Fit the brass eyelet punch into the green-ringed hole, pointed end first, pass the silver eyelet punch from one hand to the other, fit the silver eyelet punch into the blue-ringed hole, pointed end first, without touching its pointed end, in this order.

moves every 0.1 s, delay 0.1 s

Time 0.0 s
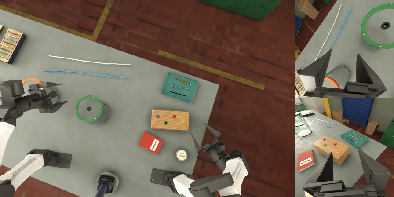C579 R560719253450536579581487557075 L413707291541580545515542411075

hold
R500499501500499498500
R500498502501497494500
R500497504502495488500
R499497507503492483496
R499497509504490479500
R498498510504489478500
R498498510504488477500
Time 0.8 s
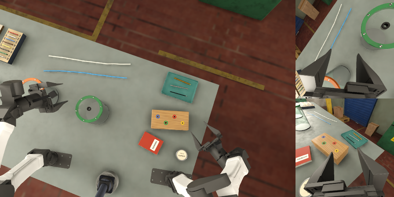C579 R559719254450541576574475562071 L413707291541580545515542411075

R498498510504488476496
R498498511504487476500
R498497512504487477500
R498496513504487477500
R499496513505487477495
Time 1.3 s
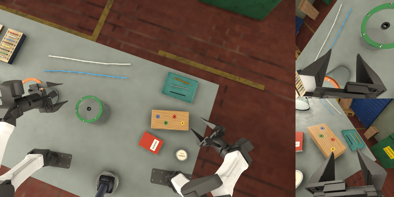C579 R558718259451552570552452571067 L413707291541580545515542411075

R499496513505487477500
R499495514505487477500
R499494514504487477500
R498494515505487477496
R498494516505487478500
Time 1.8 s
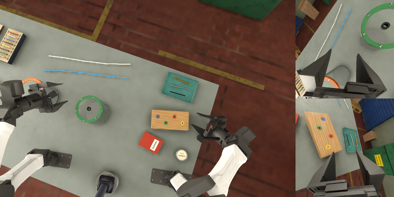C579 R556717264456562565522437574062 L413707291541580545515542411075

R498494517505486478497
R499494517505486478500
R499494517505486478500
R499494517505487478500
R498494517505486478495
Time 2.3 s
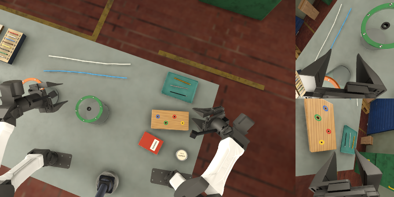C579 R555716270463570561488431572055 L413707291541580545515542411075

R498495518505486478500
R498498519504486479497
R498500520503486480500
R498500520503485480497
R497500520503485480500
